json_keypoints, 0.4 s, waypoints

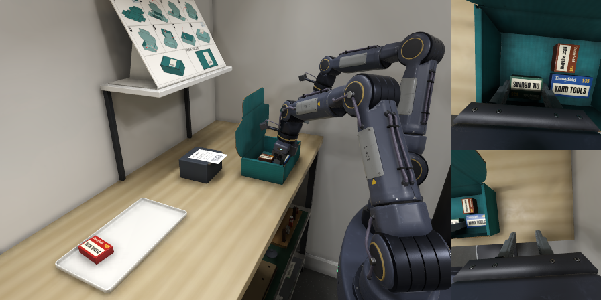R 396 -464 129, 28 5 -96, 0 -100 -5, 41. L 435 -188 21, 20 0 -98, 0 -100 0, 63. Base. Camera 178 729 528, 41 -81 -42, -90 -45 -1
{"right": {"points": [362.1, -469.7, 243.7, 395.8, -433.4, 130.3, 395.8, -494.0, 127.1]}, "left": {"points": [410.7, -188.4, 138.0, 435.0, -229.4, 20.4, 435.2, -146.8, 20.6]}, "base": [0.0, 0.0, 0.000]}

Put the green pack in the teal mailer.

{"right": {"points": [362.0, -469.6, 243.7, 395.7, -433.4, 130.2, 395.6, -494.0, 127.1]}, "left": {"points": [410.5, -188.1, 136.8, 434.9, -234.8, 19.3, 435.1, -141.2, 19.4]}}
